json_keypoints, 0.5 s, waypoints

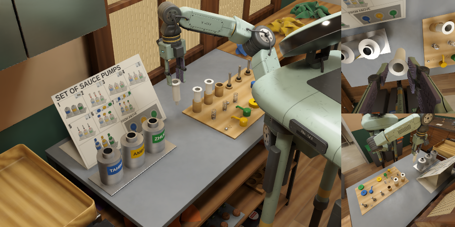R 591 205 270, -12 0 -99, 10 -99 -1, 38. Base. Camera -486 831 1042, 70 -39 -60, -50 -86 -3
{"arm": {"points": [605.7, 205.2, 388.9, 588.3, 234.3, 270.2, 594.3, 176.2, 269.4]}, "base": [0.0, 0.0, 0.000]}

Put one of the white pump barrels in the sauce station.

{"arm": {"points": [587.2, 308.2, 387.4, 579.6, 341.5, 269.1, 556.0, 292.1, 269.4]}, "base": [-0.2, -0.1, 0.000]}
